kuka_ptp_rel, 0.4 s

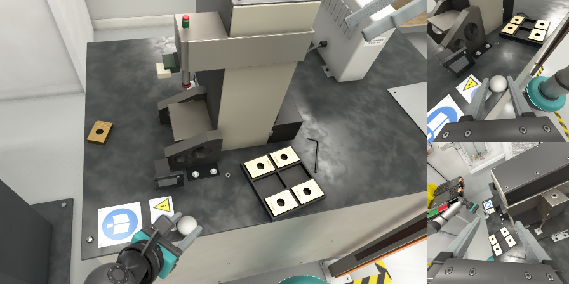R joints 74 18 -43 100 -88 82 16, 397 111 370, 3 79 -62, 87 -32 -37, 80. L joints -32 38 43 90 -83 81 -83, 257 411 23, 52 -55 -65, -72 -70 1, 41. Torso joints 400. Camera 55 441 623, 54 -18 -82, -22 -97 7

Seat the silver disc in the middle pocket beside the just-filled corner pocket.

R: PTP_REL {A1 -0.04, A2 -0.03, A3 -0.05, A4 -0.04, A5 -0.05, A6 -0.04, A7 -0.04}
L: PTP_REL {A1 -3.93, A2 -7.56, A3 0.62, A4 21.42, A5 -8.84, A6 -7.98, A7 20.41}
L: GRIP(30.6)
